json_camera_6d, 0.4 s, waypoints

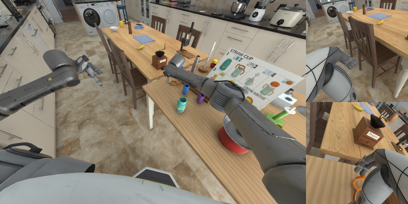R 119 -192 843, 0 64 76, -8 -76 64, 72, tips 11 7 134, 26 95 135, 7 95 135, -11 43 71. L -331 -153 642, 39 46 80, 39 71 -59, 104, tips 9 10 133, 26 -112 135, 7 -113 135, -11 -44 71. Base. Head 12 50. Camera 1343, 0 -64 -77
{"right": {"position": [0.119, -0.192, 0.843], "rotation": [-0.997, 0.061, -0.056, -0.083, -0.762, 0.642], "gripper": 0.072, "thumb": [0.011, 0.007, 0.134], "index": [0.026, 0.095, 0.135], "middle": [0.007, 0.095, 0.135], "ring": [-0.011, 0.043, 0.071]}, "left": {"position": [-0.331, -0.153, 0.642], "rotation": [0.835, -0.542, -0.097, 0.390, 0.705, -0.592], "gripper": 0.104, "thumb": [0.009, 0.010, 0.133], "index": [0.026, -0.112, 0.135], "middle": [0.007, -0.113, 0.135], "ring": [-0.011, -0.044, 0.071]}, "base": [0.000, 0.000, 0.000], "head": [0.208, 0.868]}

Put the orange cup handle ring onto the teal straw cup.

{"right": {"position": [0.176, -0.202, 0.849], "rotation": [-0.971, 0.187, -0.149, -0.239, -0.741, 0.628], "gripper": 0.073, "thumb": [0.012, 0.006, 0.134], "index": [0.026, 0.095, 0.135], "middle": [0.006, 0.095, 0.135], "ring": [-0.011, 0.043, 0.071]}, "left": {"position": [-0.330, -0.153, 0.642], "rotation": [0.835, -0.542, -0.096, 0.390, 0.705, -0.592], "gripper": 0.104, "thumb": [0.009, 0.010, 0.133], "index": [0.026, -0.112, 0.135], "middle": [0.007, -0.113, 0.135], "ring": [-0.011, -0.044, 0.071]}, "base": [0.000, 0.000, 0.000], "head": [0.208, 0.868]}
